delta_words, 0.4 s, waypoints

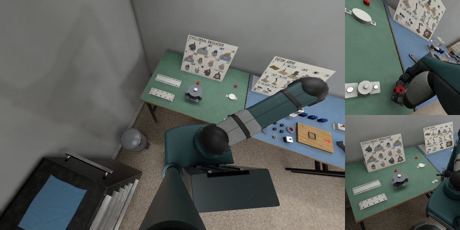R 526 903 269, 0 100 0, 90 0 44, 17, tips 15 29 124, 21 60 126, 4 62 125. Base. Camera 927, 0 93 36, 100 0 0

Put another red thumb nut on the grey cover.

R left 113 up 72 away 74 ccw 19 close 15t501511497i499492498m500497499 B500500500
